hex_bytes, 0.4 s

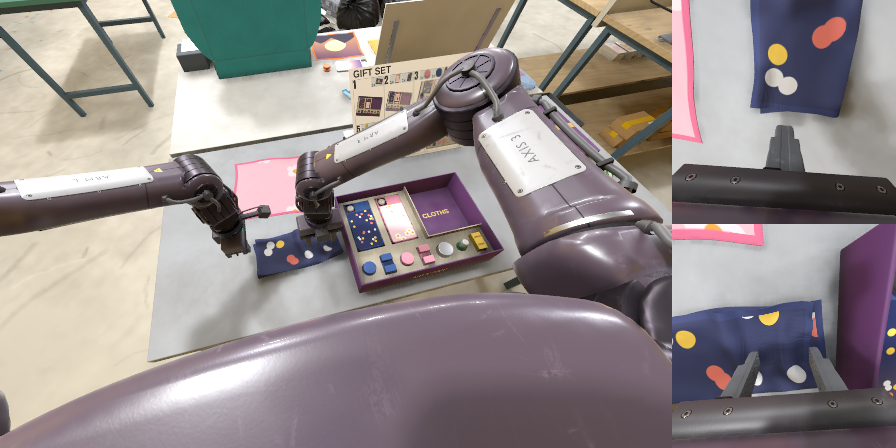R -42 663 324, 0 100 0, 97 0 24, 58. L -247 638 286, 0 100 -1, 24 0 -97, 0. Base. Head -14 60. Camera 691, 0 87 50, 100 0 0

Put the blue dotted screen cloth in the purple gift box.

8188898448577F681D726800800800800800800FFD800800800800800
